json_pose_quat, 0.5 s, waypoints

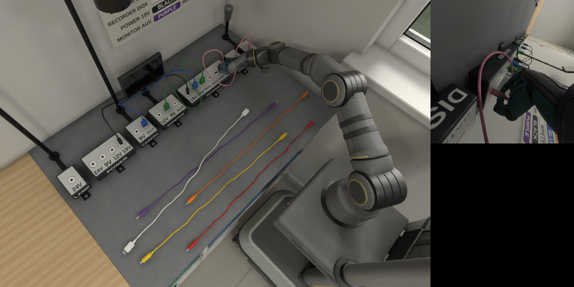R 700 -103 854, 88 1 -48, -2 100 -2, 1, tips 13 29 90, 15 47 92, 5 38 52. Base. Camera 213 452 1655, 29 -34 -90, -69 -72 5
{"arm": {"position": [0.700, -0.103, 0.854], "rotation": [0.512, -0.016, 0.859, -0.004], "gripper": 0.001, "thumb": [0.013, 0.029, 0.090], "index": [0.015, 0.047, 0.092], "middle": [0.005, 0.038, 0.052]}, "base": [0.000, 0.000, 0.000]}

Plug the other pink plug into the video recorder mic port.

{"arm": {"position": [0.701, -0.103, 0.857], "rotation": [0.510, -0.016, 0.860, -0.008], "gripper": 0.000, "thumb": [0.013, 0.028, 0.090], "index": [0.015, 0.048, 0.092]}}
